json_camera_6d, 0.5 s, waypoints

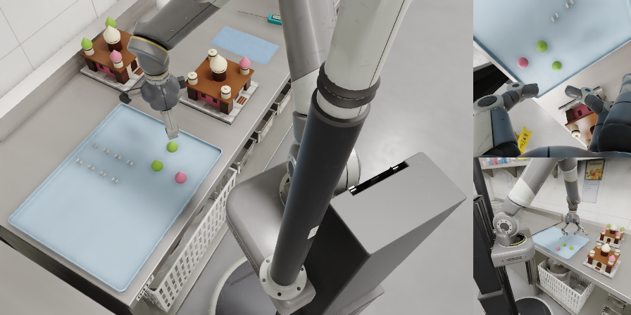R -194 -99 1130, -1 56 83, -35 -77 52, 45, tips 0 -36 158, 30 125 157, 0 33 160, -30 123 159. Base. Camera 1031, 1 -56 -83
{"arm": {"position": [-0.194, -0.099, 1.130], "rotation": [-0.935, 0.289, -0.204, -0.354, -0.775, 0.524], "gripper": 0.045, "thumb": [0.000, -0.036, 0.158], "index": [0.030, 0.125, 0.157], "middle": [0.000, 0.033, 0.160], "ring": [-0.030, 0.123, 0.159]}, "base": [0.000, 0.000, 0.000]}

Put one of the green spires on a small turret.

{"arm": {"position": [-0.238, -0.007, 1.172], "rotation": [-0.865, 0.407, -0.294, -0.502, -0.721, 0.478], "gripper": 0.046, "thumb": [0.000, -0.035, 0.158], "index": [0.030, 0.125, 0.157], "middle": [0.000, 0.033, 0.160], "ring": [-0.030, 0.125, 0.156]}, "base": [0.000, 0.000, 0.000]}
